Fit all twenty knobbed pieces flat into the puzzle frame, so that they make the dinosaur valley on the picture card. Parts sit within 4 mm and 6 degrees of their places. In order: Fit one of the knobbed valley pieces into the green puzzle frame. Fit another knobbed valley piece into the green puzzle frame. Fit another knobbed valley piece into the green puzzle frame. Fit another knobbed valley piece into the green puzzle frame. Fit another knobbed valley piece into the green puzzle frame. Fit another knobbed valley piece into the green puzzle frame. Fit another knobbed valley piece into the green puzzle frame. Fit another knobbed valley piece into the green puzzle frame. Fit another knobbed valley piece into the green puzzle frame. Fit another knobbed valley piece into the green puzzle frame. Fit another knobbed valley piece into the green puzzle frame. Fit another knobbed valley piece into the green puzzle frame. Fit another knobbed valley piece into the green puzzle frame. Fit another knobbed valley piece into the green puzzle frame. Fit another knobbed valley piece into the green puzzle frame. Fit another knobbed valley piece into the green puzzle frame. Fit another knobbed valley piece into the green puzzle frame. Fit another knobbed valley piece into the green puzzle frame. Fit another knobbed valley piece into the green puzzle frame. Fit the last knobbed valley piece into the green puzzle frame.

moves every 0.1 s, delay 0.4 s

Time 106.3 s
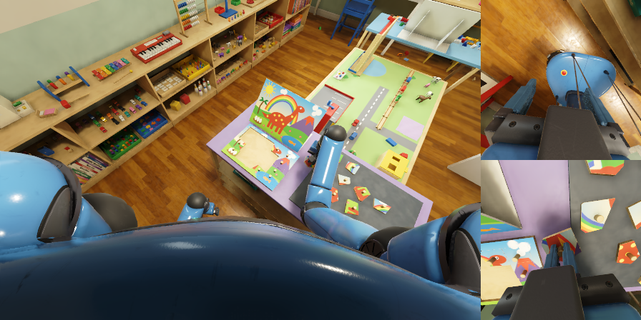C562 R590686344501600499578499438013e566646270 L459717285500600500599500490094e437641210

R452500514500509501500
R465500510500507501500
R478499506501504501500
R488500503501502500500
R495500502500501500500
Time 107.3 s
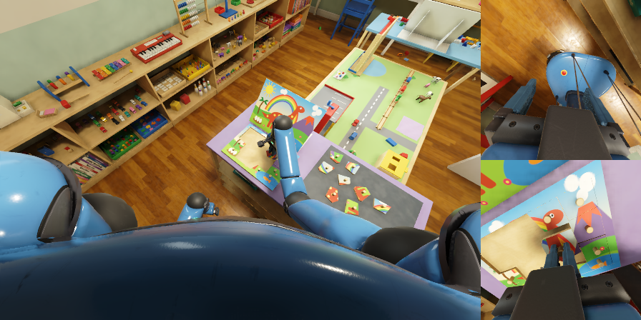C562 R544686356500600500556500417013e552643279 L459717285500600500599500490094e437641210

R499518500
R500514500
R501510500
R501506500
R501504500
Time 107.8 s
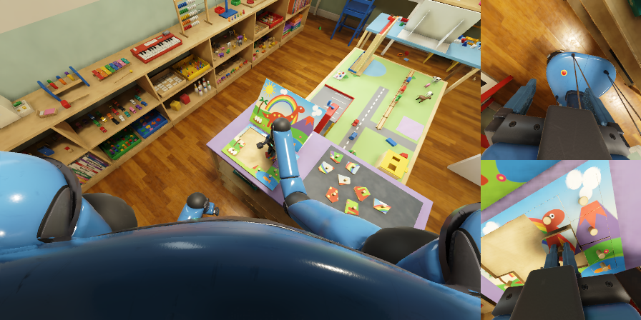C562 R543692356500600499556499417013e552644278 L459717285500600500599500490094e437641210

R501502500
hold
hold
R500500500500500500516
hold
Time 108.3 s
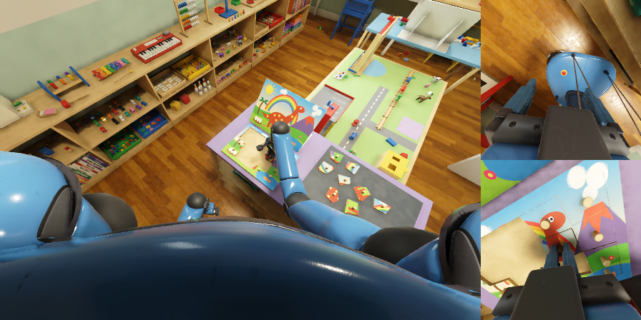C562 R544696357500600500556500417013e552644278 L459717285500600500599500490094e437641210

hold
hold
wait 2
R500498500
R500491500
R501483500
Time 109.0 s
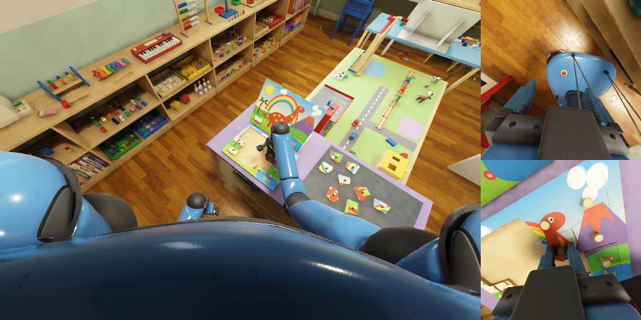C562 R544696357500600500556500417029e552644278 L459717285500600500599500490094e437641210

R506483499500498500500
R513487498500496500500
R525493496500492500500
R538498493500487500500
R552500491500482500500
R561500490500479500500
